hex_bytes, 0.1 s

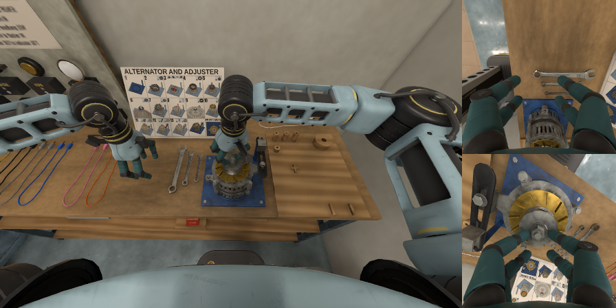R -3 408 290, -6 99 13, -89 0 -45, 26, tips 19 -21 131, 19 21 131, -19 20 131, -19 -21 131. L -258 414 253, 0 100 1, 1 -1 100, 55, tips 19 35 132, 19 -36 131, -19 -35 131, -19 35 131. Base. Head 0 54. Camera 577, 0 81 58, 100 0 0

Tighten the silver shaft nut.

8038327FE7A3801567C4180080080080080080080080080080080080080080080080080080082E800800800800800800800800800800800800800800800800800
